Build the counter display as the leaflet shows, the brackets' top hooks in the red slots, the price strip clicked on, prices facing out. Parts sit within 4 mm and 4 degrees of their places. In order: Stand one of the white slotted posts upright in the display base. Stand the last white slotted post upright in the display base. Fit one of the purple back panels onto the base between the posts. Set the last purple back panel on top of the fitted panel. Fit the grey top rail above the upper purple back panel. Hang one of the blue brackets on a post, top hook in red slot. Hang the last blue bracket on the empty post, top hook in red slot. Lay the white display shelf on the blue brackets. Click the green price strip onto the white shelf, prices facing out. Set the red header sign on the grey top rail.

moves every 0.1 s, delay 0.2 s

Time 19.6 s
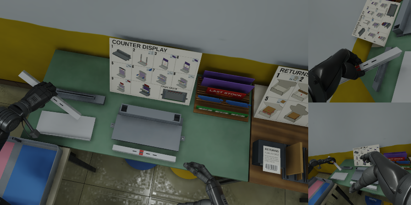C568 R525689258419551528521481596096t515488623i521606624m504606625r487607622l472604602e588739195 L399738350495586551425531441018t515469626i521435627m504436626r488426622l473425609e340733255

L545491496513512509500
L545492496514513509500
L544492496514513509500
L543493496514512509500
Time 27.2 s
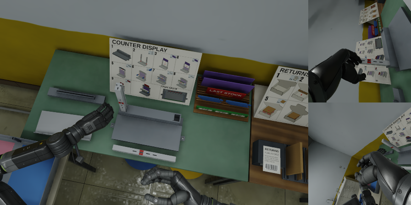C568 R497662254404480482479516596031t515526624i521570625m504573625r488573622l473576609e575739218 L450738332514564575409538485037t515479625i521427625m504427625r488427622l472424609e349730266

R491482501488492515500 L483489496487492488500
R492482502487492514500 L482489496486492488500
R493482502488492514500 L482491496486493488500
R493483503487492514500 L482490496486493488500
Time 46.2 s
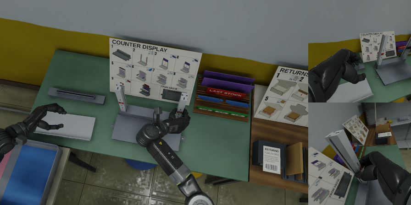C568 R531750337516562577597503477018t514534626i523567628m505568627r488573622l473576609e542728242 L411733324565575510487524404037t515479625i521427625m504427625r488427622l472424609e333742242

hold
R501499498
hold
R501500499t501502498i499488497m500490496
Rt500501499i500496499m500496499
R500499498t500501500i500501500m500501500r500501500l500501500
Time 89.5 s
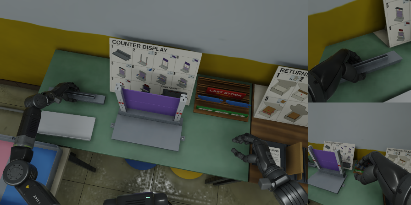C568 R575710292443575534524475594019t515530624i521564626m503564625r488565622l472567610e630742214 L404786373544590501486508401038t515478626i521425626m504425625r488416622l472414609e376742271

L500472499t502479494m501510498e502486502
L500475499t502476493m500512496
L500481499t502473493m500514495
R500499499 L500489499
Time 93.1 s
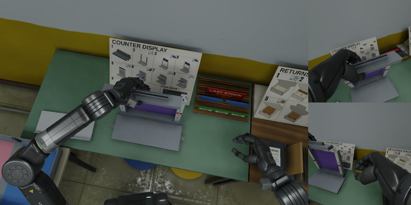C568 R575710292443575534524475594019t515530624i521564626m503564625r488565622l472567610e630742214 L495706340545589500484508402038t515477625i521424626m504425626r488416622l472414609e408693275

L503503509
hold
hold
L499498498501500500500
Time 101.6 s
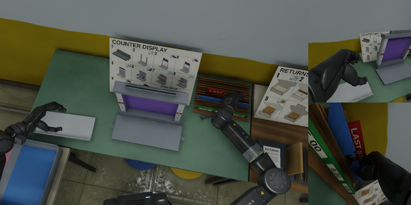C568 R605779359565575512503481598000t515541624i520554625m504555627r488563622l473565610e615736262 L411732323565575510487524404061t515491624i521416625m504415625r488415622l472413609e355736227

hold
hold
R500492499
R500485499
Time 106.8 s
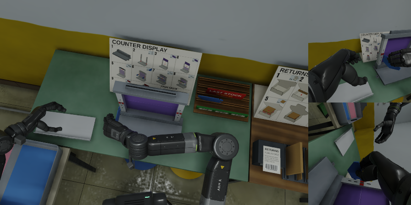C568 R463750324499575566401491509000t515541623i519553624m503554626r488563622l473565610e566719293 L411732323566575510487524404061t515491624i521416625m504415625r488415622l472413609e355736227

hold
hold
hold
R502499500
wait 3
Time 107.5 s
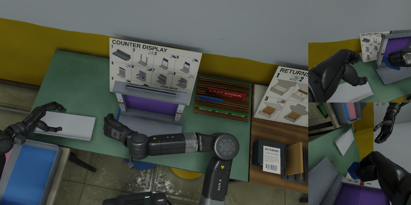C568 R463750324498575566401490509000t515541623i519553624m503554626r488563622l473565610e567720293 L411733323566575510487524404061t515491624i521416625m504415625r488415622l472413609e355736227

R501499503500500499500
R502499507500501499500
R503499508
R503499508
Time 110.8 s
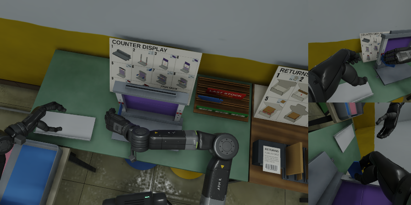C568 R465753331500575566401491510019t515530624i521563625m504564625r488565622l473567610e567722294 L411733323566575510487524404061t515491624i521416625m504415625r488415622l472413609e355736227

R501479498e496486497
R500472493e496480495
R499472486500501500500
R497475475499503501500
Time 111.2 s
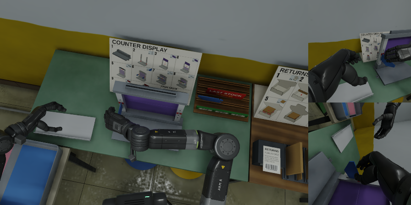C568 R465746330500575566401491510019t515530624i521563625m504564625r488565622l473566610e567718292 L411732323566575510487524404061t515491624i521416625m504415625r488415622l472413609e355736227

R496479464499506502500
R496481454498510504500
R498481447498512505500
R505482446498513506500e487472489
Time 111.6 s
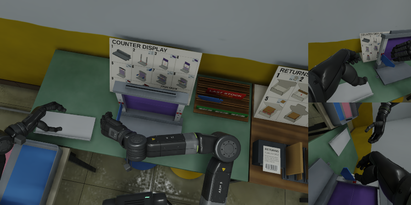C568 R463737316503576565402488518019t515530624i521563625m504564625r488565622l473566610e563710290 L411733323566575510487524404061t515491624i521416625m504415625r488415622l472413609e355736227

R513482448497513506500e492471486
R518485461497511505500
R513492480
hold
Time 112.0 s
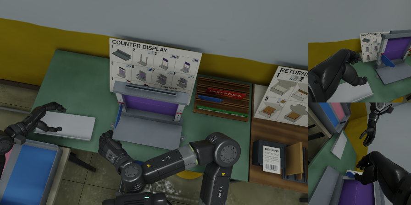C568 R467730296507578562408481535019t515530624i521563625m504564625r488565622l473566610e560699286 L411732323566575510487524404061t515491624i521416625m504415625r488415622l472413609e355736227

hold
hold
hold
R511499500500503501500t500501500i500499500m500498500r500498500l500498499
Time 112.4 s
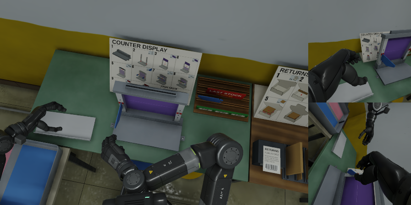C568 R468730295508579561409481536019t515530624i521563625m504564625r488565622l473566610e560698285 L411733324566575510487524404061t515491624i521416625m504415625r488415622l472413609e355736227

R522499503499506502500t501504499i500497499m500499500
R534499506499508504500t502515496i500491498m500497499l500499500
R542500508498509504500t500502500i500499500m501500500
R550501510498512505500t501509497i500495498m500497499e543509490
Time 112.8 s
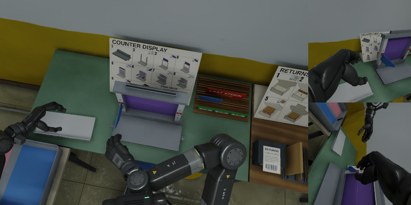C568 R475730296510580560412479543010t516535623i521559624m504562625r488563622l473565609e567700284 L411733323566575510487524404061t515491624i521416625m504415625r488415622l472413609e355736227

R554501511498513505500t499493502i500505501m500501501
R557502511498514506500t499493502m500501501
R557503511497514506500
R556504513497514506500
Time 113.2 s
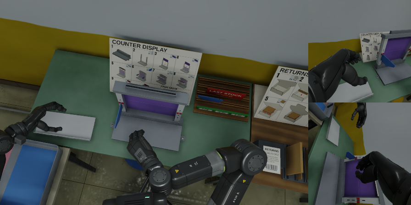C568 R494731300513582556421475556009t516537623i521559624m504562625r488563622l473565609e581703281 L411732323566575510487524404061t515491624i521416625m504415625r488415622l472413609e355736227

R556505514497514505500e544521474
R556507516497514505500e543522470
R555508517497514506500
R554509518498514506500
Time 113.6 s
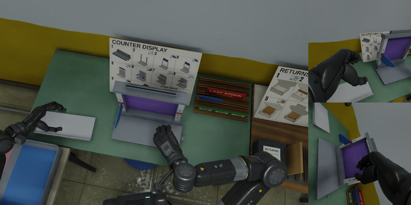C568 R520734306517586548438471573016t515531624i521562625m504562625r488563622l473565609e605715268 L411733323566575510487524404061t515491624i521416625m504415625r488415622l472413609e355736227

R553510520498514505500
R551512523498514505500
R550514526498514506500
R548516529497514506500e515516477
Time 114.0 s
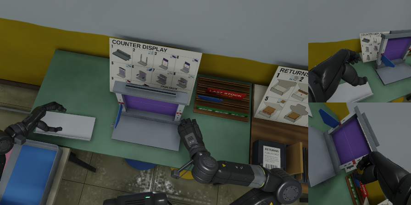C568 R542739315518589542457469585016t515531624i521562625m504562625r488563622l473565609e618726256 L411732323566575510487524404061t515491624i521416625m504415625r488415622l472413609e355736227

R545517532497514506500
R539518535498513506500
R535521539498513506500
R530523544498514506500
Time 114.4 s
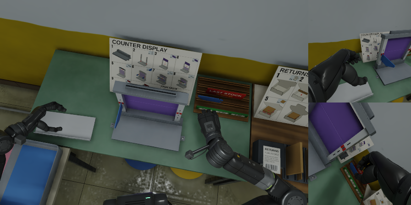C568 R560746328517592534477470592016t515531624i521562625m504562625r488563622l473565609e622732249 L411732323566575510487524404061t515491624i521416625m504415625r488415622l472413609e355735227

R524523546498514505500
R517523547498514505500
R511523548499513506500e483503530
R505521545499512505500e481503531
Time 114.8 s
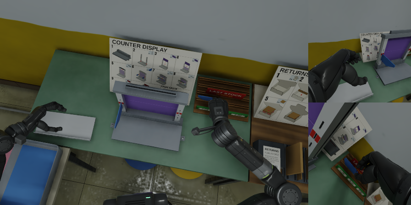C568 R570755344516595528495472596016t515531624i521562625m504562625r488563622l473565609e621735253 L411733323565575510487524404061t515491624i521416625m504415625r488415622l472413609e355735227

R502516539499510504500e481502528
R499512529500508503500
R498507520500506502500
R497504510
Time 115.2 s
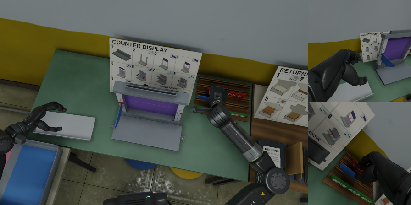C568 R573764363514596523514476596016t515531624i521562625m504562625r488563622l473565609e612736266 L411732324565575510487524404061t515491624i521416625m504415625r488415622l472413609e355736227

hold
hold
R500498499
hold
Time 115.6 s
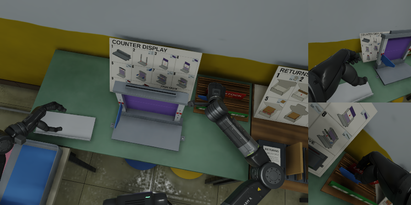C568 R572766365514597522517476596016t515531624i521562625m504562625r488563622l473565609e610737269 L411732323566575510487524404061t515491624i521416625m504415625r488415622l472413609e355736227

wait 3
R500498499
hold
hold
R500499500
R500504500500500501500
R499512500
R499519500
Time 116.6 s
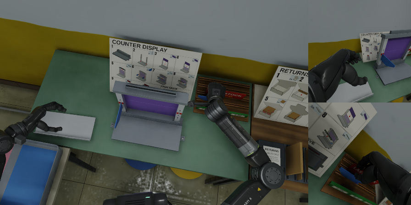C568 R572766366513597522516476596016t515531624i521562625m504562625r488563622l473565609e610737269 L411732323566575510487524404061t515491624i521416625m504415625r488415622l472413609e355736227

R499523500500499500500
R500522500
R500519499
R500513499
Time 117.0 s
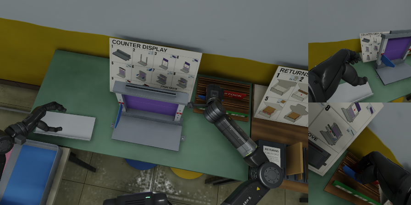C568 R572774366513597522516476596016t515531624i521562625m504562625r488563622l473565609e610741269 L411733323566575510487524404061t515491624i521416625m504415625r488415622l472413609e355736227

hold
R501500499
hold
hold
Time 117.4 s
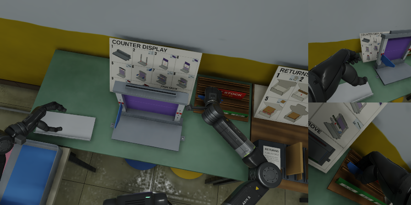C568 R571779366513597522516476596016t515531624i521562625m504562625r488563622l473565609e611742269 L411732323565575510487524404061t515491624i521416625m504415625r488415622l472413609e355736227

hold
Rt500507500i500492500m500493500
Rt501512499i500490499m500492500
hold
Ri500496499
Rt501508498i500495498
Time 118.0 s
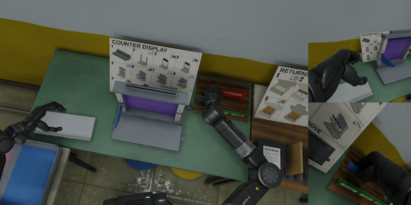C568 R572779366513597522516476596004t515537624i521556625m504557626r488563622l473565609e611742269 L411732323566575510487524404061t515491624i521416625m504415625r488415622l472413609e355736227

Rt501511497i500492497m500497499
Rt501513495i500490496
Rt502515494i499488495m500496498
Rt502516493i498486494m500495498
Rt502518492i498484493m500494497
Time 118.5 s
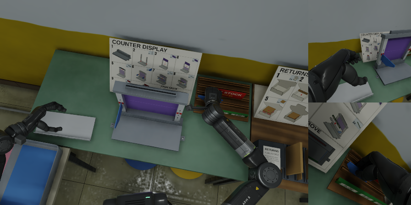C568 R572779366513597522516476596000t516541624i522554625m504555626r488563622l473565609e611742269 L411732323566575510487524404061t515491624i521416625m504415625r488415622l472413609e355736227

hold
hold
R501492499
R501485499e499492501
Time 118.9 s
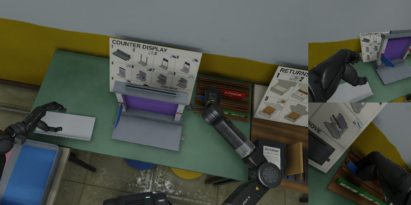C568 R572779366513597522516476596000t516541624i521553625m504554625r488563622l473565609e611742269 L411732323566575510487524404061t515491624i521416625m504415625r488415622l472413609e355736227

R500480499e499490501
R500479499e499491501
R500477499e498492502
R501474500e498491502
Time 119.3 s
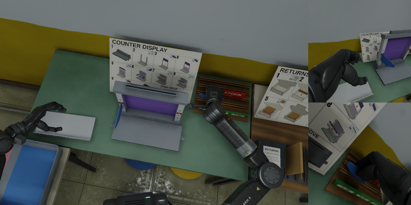C568 R572772366512597522516476596000t515541624i521553625m504554625r488563622l473565609e610739269 L411733323566575510487524404061t515491624i521416625m504415625r488415622l472413609e355736227

R500476499
R501482499
R500489499
R501495499
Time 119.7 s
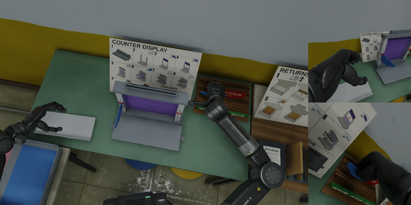C568 R572763366512597522516476596000t515541624i521553625m504554625r488563622l473565609e610736269 L411733323566575510487524404061t515491624i521416625m504415625r488415622l472413609e355736227

hold
hold
R499498492500497500500
R498497485500493500500
R496495477500488500500
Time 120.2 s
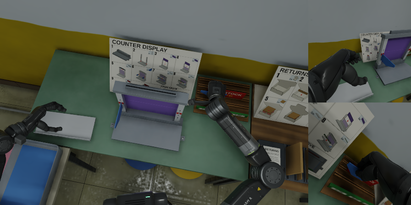C568 R572762366513597522516476596000t515541624i521553625m504554625r488563622l473565609e610735269 L411732323566575510487524404061t515491624i521416625m504415625r488415622l472413609e355736227

R495494472500485500500
R492494467499483499500
R490494464499481499500
R488493463499479499500e515499474
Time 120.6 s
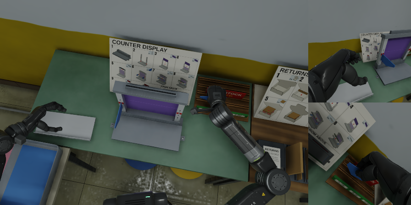C568 R570761358509597524501476597000t515541624i521553625m504554625r488563622l473565609e615736263 L411732323566575510487524404061t515491624i521416625m504415625r488415622l472413609e355736227

R487493464499479500500e513498475
R485493464499479500500
R484493464499480499500
R482493466499480499500
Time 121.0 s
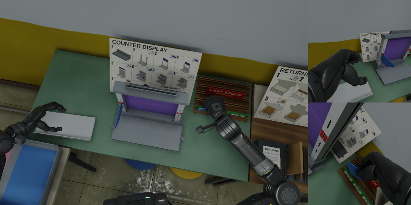C568 R564758342503597525470477593000t515541624i521553625m504554625r488563622l473565609e622736250 L411732323566575510487524404061t515491624i521416625m504415625r488415622l472413609e355735227

R481493467499479499500
R479493468498479499500
R478493468498479500500
R476492470499479500500
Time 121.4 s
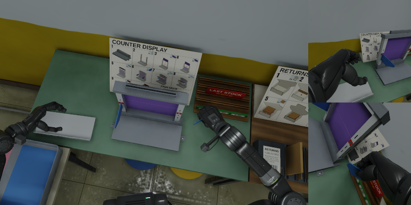C568 R557756329499597524448479582000t515541624i521553625m504554625r488563622l473565609e624736245 L411733323566575510487524404061t515491624i521416625m504415625r488415622l472413609e355735227

R474493472499480499500
R472493474499480499500
R471492476499480499500
R469492480499479500500e492492517
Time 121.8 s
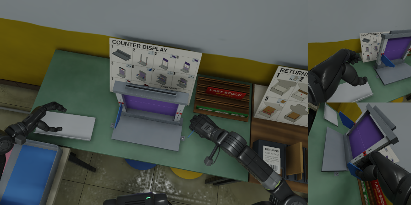C568 R547754317493597522425480564000t515541624i521553625m504554625r488563622l473565609e625736244 L411732323565575510487524404061t515491624i521416625m504415625r488415622l472413609e355735227

R468492486499480500500e489492523
R473493496499482499500
R480495504499485499500
R487496509499488500500
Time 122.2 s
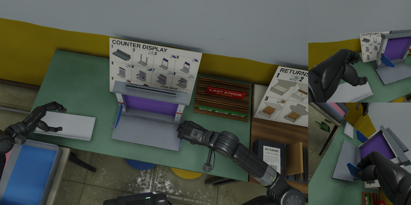C568 R532751309488598517409482537000t515541624i521553625m504554625r488563622l473565609e620734254 L411733323565575510487524404061t515491624i521416625m504415625r488415622l472413609e355736227

R493497509500492501500
R498498506500496501500
hold
R501499499500500500500
